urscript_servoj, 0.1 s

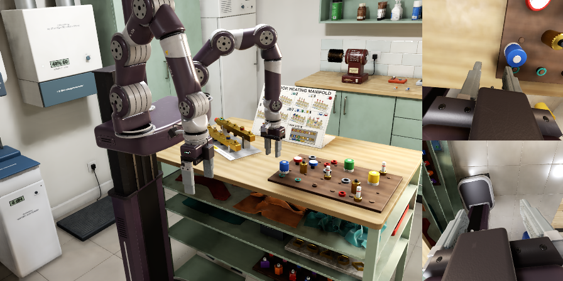R joints 13 13 23 126 0 19 -12, 330 -249 268, 0 0 -100, 0 -100 0, 94. L joints 35 46 29 105 10 0 32, 317 371 100, 1 1 -100, 97 -23 0, 40. Torso joints 911. Base. Camera 842 -1028 759, -48 80 -37, 87 49 -6
servoj([0.2192, 0.2248, 0.3967, 2.1935, -0.0032, 0.3269, -0.2163]) # right
rq_move(0) # right
servoj([0.6163, 0.7948, 0.5034, 1.8377, 0.1674, -0.0034, 0.5502]) # left
rq_move(147) # left
set_torso([0.911])
set_base([0.000, 0.000, 0.0000])

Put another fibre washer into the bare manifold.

servoj([0.2198, 0.2246, 0.3966, 2.1937, 0.0003, 0.3276, -0.2202]) # right
servoj([0.4726, 0.9441, 0.3150, 1.8534, 0.0580, 0.0210, 0.7598]) # left
set_base([0.000, 0.000, -0.0003])
